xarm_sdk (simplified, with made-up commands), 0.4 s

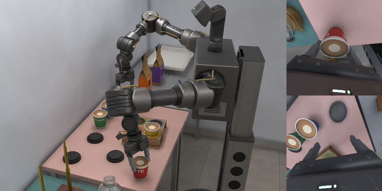R 516 -238 158, 0 -1 -100, -54 -84 1, 98. L 341 305 80, -24 17 -96, -57 -82 0, 81. Base. Camera 162 1472 1058, 13 -87 -47, -99 -15 1
right.set_servo_cartesian([516.3, -238.2, 158.5, 179.4, -0.2, -33.0])
right.set_gripper_position(755)
left.set_servo_cartesian([341.0, 305.4, 80.3, -179.9, 17.1, -34.9])
left.set_gripper_position(623)
base.move(0.0, 0.0, 0.0)

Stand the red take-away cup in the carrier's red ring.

right.set_servo_cartesian([516.3, -238.2, 158.5, 179.4, -0.1, -33.0])
left.set_servo_cartesian([342.4, 301.1, 96.1, -179.9, 17.0, -34.9])
left.set_gripper_position(614)
base.move(-0.2, 0.0, 0.0)
